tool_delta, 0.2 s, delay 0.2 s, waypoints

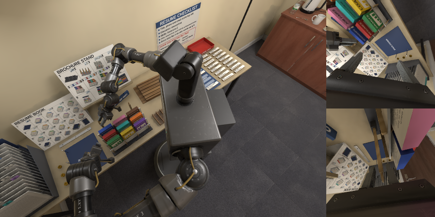R -456 944 425, -53 74 -40, 60 0 -80, 30. L -400 829 185, -39 83 40, -33 28 -90, 98. Base. Camera 1184, -3 87 49, 100 3 0

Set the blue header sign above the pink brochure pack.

R460500455500500500500 L500501500 B500500500
